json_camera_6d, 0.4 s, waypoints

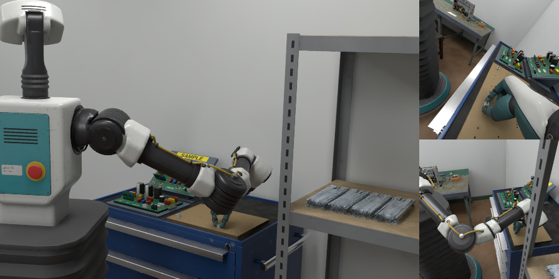R 31 275 1724, -15 99 5, -82 -16 55, 0, tips 15 35 125, 16 58 126, 7 44 66, -10 41 59, -21 39 54. Base. Camera 590, 3 -98 -18
{"arm": {"position": [0.031, 0.275, 1.724], "rotation": [-0.548, -0.041, -0.835, -0.822, -0.156, 0.547], "gripper": 0.000, "thumb": [0.015, 0.035, 0.125], "index": [0.016, 0.058, 0.126], "middle": [0.007, 0.044, 0.066], "ring": [-0.010, 0.041, 0.059], "little": [-0.021, 0.039, 0.054]}, "base": [0.000, 0.000, 0.000]}

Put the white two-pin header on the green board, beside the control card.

{"arm": {"position": [0.031, 0.270, 1.723], "rotation": [-0.548, -0.042, -0.835, -0.822, -0.155, 0.548], "gripper": 0.000, "thumb": [0.015, 0.039, 0.124], "index": [0.017, 0.051, 0.124], "middle": [0.007, 0.044, 0.066], "ring": [-0.010, 0.040, 0.059], "little": [-0.020, 0.039, 0.054]}, "base": [0.000, 0.000, 0.000]}
